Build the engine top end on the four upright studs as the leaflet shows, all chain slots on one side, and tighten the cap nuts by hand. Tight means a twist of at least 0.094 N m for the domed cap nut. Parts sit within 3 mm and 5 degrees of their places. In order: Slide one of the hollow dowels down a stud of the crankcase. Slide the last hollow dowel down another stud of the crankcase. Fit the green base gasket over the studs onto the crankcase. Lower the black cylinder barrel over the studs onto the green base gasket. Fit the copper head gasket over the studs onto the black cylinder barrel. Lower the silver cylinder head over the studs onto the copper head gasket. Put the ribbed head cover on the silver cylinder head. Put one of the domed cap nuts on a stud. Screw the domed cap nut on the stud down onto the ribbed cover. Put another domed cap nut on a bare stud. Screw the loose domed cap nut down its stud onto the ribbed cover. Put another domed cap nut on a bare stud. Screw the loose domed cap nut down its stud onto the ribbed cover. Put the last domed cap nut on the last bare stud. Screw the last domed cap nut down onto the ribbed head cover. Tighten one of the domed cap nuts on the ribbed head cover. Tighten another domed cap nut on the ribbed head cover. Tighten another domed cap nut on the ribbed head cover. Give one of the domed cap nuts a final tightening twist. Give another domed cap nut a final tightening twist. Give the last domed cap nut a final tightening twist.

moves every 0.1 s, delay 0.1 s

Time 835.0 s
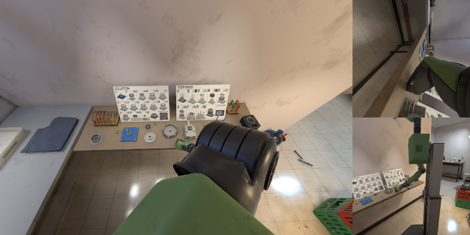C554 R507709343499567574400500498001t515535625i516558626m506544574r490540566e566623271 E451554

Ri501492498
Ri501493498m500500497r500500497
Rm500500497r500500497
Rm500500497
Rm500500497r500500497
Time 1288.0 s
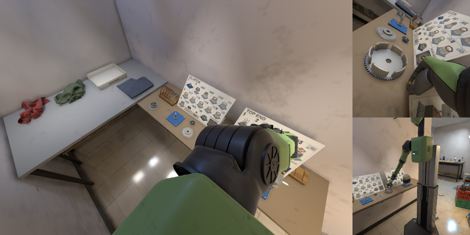C554 R583706350502600501452500588000t515537624i516559625m507544565r490541557e589596291 E451554

R499481499e499481499
R500489499e499489499
hold
hold
hold
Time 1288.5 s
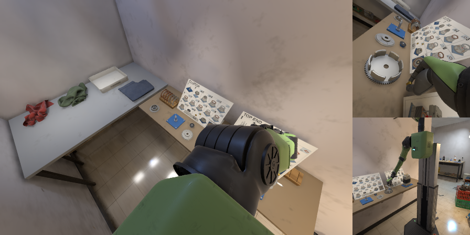C554 R583707349502600501452500588001t515537624i516559625m507545564r490542557e589598291 E451554

hold
R498499502500501499500
R488496510498506496500
R476490518498512493500
R464484522499516493500
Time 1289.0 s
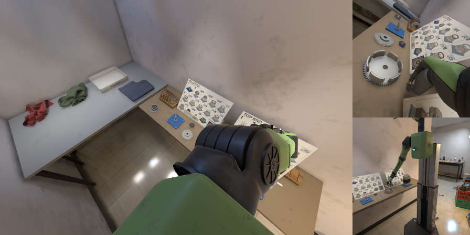C554 R580706352505600499458503591001t515537624i516559625m507545564r490542557e589595293 E451554

R456480521500517495500
R450477517502517498500
R448474515504516501500
R448471513504516504500
R450469512505515506500
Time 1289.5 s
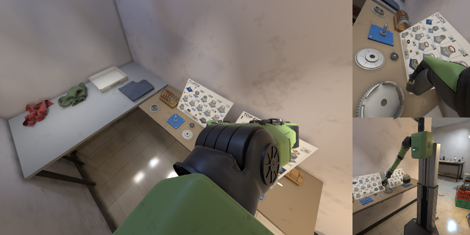C554 R555694362509600499487502599001t515537624i516559625m507545564r490542557e589592300 E451554

R451467510505515508500
R452466508505515509500
R453463507505514510500
R455461505506514511500
R458458504506514512500
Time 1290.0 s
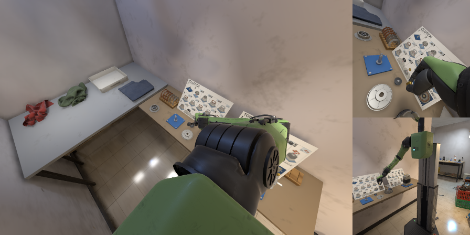C554 R529675367494599508515493599001t515537624i516559625m507545564r490542557e584595304 E451554

R460456503506514513500
R462454501506514513500
R467455499505513513500
R480471498503508508500
R493490499501503503500
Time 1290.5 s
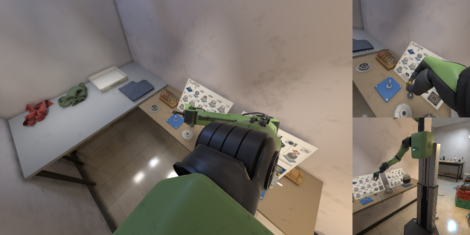C554 R509652368475594522541490591001t515537624i516559625m507545564r490542557e579598308 E451554

hold
hold
hold
R500500500
R500500501
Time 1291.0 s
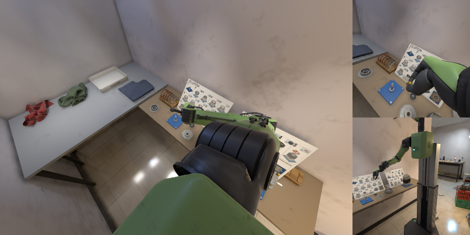C554 R508651368474594523542490590001t515537624i516559625m507545564r490542557e579598308 E451554

hold
hold
hold
B499500498
B497500490
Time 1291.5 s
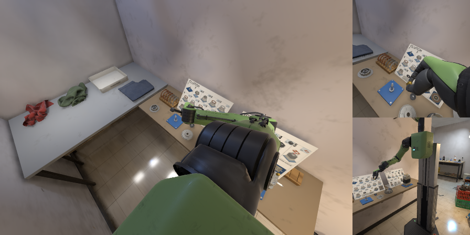C554 R508651368474594523542490590001t515537624i516559625m507545564r490542557e579598308 E451554

B494500479
B491500467
R503500499 B488500456
B485501447
B482501439
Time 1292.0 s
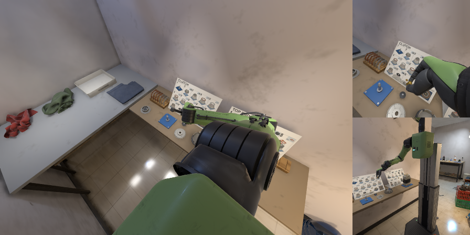C554 R509651368474594523542490590001t515537624i516559625m507545564r490542557e580598308 E451554

R501499499 B481501433
Rt502513496i502486495m500500499r500501499 B479501427
B478502422
B477502420
R501499499500501500500 B477502420
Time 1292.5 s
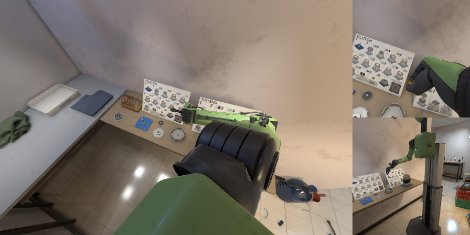C554 R509651368474594523542490590001t515536624i516559625m507545563r490543556e580597308 E451554

B477502422
B478502423
B479502427
B480501433
B482501440
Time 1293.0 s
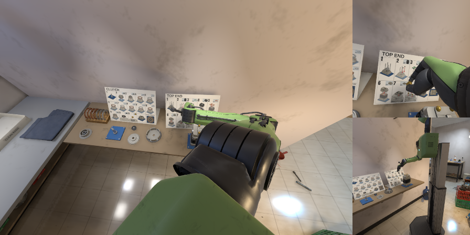C554 R509651368474594523543490590001t515536624i516559625m507545563r490543556e579597308 E451554

B485501447
R498500500 B488501455
B490501466
B493501477
R498499501 B497500489
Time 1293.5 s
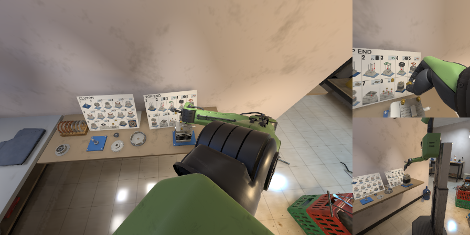C554 R509651368474594523543490590001t515536624i516559625m507545563r490543556e579598308 E451554

R497499501500499500500
R497500501
hold
hold
hold
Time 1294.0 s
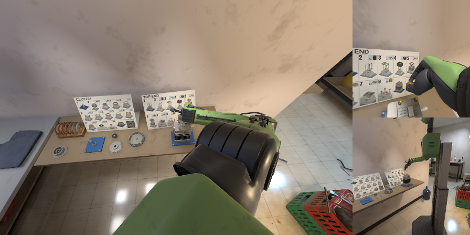C554 R508651368474594523542490590001t515536624i516559625m507545563r490543556e579598308 E451554

R510508487496503493500
R519517476491505486500
R519517474490505486500
R515514478491504488500
R510511483492503491500
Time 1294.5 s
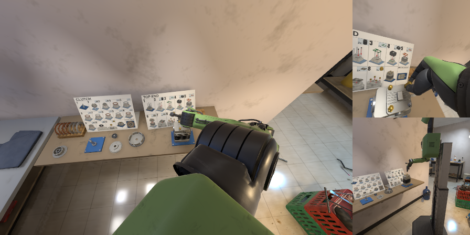C554 R517658358493599512546493588001t515536624i516559625m507545563r490543556e577605302 E451554

R507508486494503493500
R505506489495502495500
R503504492497501497500
R502502495498500498500
hold
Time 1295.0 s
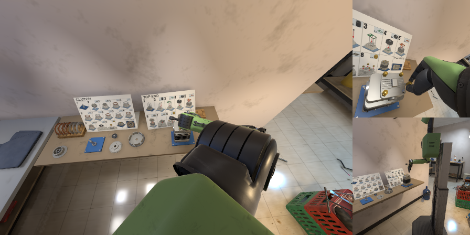C554 R520661352502600504548496588001t515536624i516559625m507545563r490543556e575609299 E451554

R500500499
hold
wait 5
R500504499498504500500
R500508498497507500500
R499509499497505500500
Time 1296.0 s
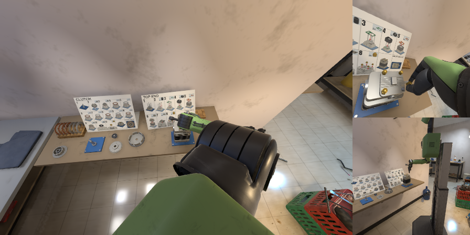C554 R519663352502600501552498585001t515536624i516559625m507545563r490543556e573611298 E451554

R499507499498502500500
R499506499499499500500
R500506500499498500500
R501504500500498500500
hold
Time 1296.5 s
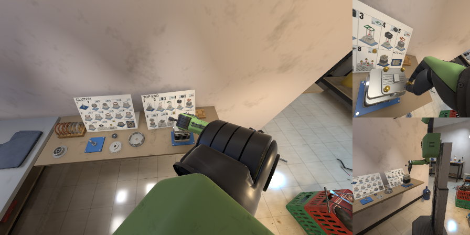C554 R519666352502600499552500585001t515536624i516559625m507545563r490543556e572613296 E451554

hold
R499500500500500500500
hold
hold
R500502500
R500504500
